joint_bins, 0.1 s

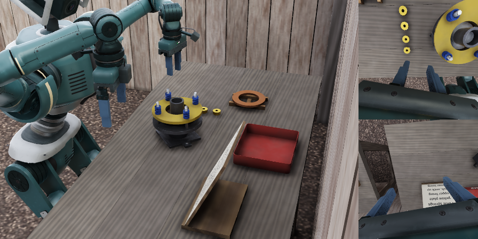R joints 152 55 -122 101 -54 105 -148, 376 -298 349, -1 -1 -100, -16 99 -1, 110. L joints 122 74 -103 133 -73 96 45, 313 276 190, 1 0 -100, -24 -97 -1, 40. Torso joints 382. Base. Camera 861 -1167 898, -30 81 -51, 94 33 -3

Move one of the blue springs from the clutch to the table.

128 128 128 128 128 128 128 255 126 113 128 128 130 119 134 92 128 128 128 128
